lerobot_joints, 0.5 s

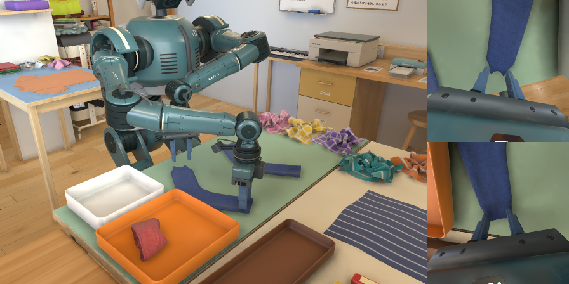R joints 77 31 -87 73 -100 84 -163, 553 -184 26, 0 0 -100, -43 90 0, 37. L joints 95 -18 -107 89 96 -71 71, 281 -162 50, -1 0 -100, -56 -83 0, 36. Torso joints 298. Base. Camera 1040 -816 565, -62 66 -42, 73 69 -1
{"right_j1.pos": 76.8, "right_j2.pos": 30.6, "right_j3.pos": -86.5, "right_j4.pos": 72.7, "right_j5.pos": -99.8, "right_j6.pos": 83.7, "right_j7.pos": -162.9, "right_grip.pos": 34, "left_j1.pos": 94.9, "left_j2.pos": -17.5, "left_j3.pos": -107.2, "left_j4.pos": 89.3, "left_j5.pos": 96.0, "left_j6.pos": -71.5, "left_j7.pos": 70.9, "left_grip.pos": 33, "t1.pos": 298.0, "forward.pos": 0.0, "left.pos": 0.0, "turn_left.pos": 0.0}

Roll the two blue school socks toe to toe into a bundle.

{"right_j1.pos": 76.8, "right_j2.pos": 30.6, "right_j3.pos": -86.5, "right_j4.pos": 72.7, "right_j5.pos": -99.8, "right_j6.pos": 83.7, "right_j7.pos": -162.9, "right_grip.pos": 34, "left_j1.pos": 92.4, "left_j2.pos": -19.0, "left_j3.pos": -109.4, "left_j4.pos": 87.3, "left_j5.pos": 94.2, "left_j6.pos": -70.0, "left_j7.pos": 71.4, "left_grip.pos": 33, "t1.pos": 298.0, "forward.pos": -0.2, "left.pos": -0.2, "turn_left.pos": 0.0}
